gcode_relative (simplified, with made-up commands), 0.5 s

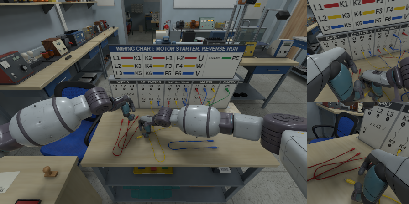R 704 70 842, -14 27 -95, 90 44 -1, 13, tips 24 35 133, 26 82 135, 9 55 93. L 684 108 1025, 4 -42 -91, -100 -8 -1, 12, tips 24 -35 133, 26 -81 135, 9 -54 93. Base. Head 0 38. Camera 161 0 1520, 79 0 -62, 0 -100 0

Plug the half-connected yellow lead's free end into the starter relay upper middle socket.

T1 G91 G1 X-2.0 Y3.1 Z-17.5 A0.1 B-0.5 C0.9 S12.8
T2 G91 G1 X0.0 Y0.0 Z0.0 A0.0 B0.0 C0.0 S12.7
